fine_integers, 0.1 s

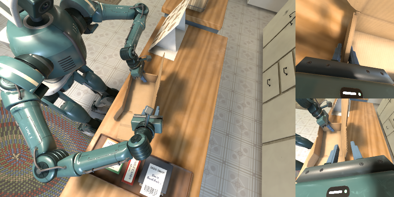R 531 -114 189, -2 86 -51, 95 17 25, 37. L 428 140 23, 49 7 -87, 15 -99 0, 20. Base. Camera 543 -373 762, -7 46 -88, 95 31 9
53120,-11410,18917,-13531,-18731,-10512,3696,42767,14014,2265,-29922,-2280,-7929,2039,0,0,0

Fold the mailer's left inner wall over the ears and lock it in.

53104,-11390,18812,-13533,-18731,-10508,3696,42691,14092,2071,-29945,-2310,-8055,1339,5,-4,-3
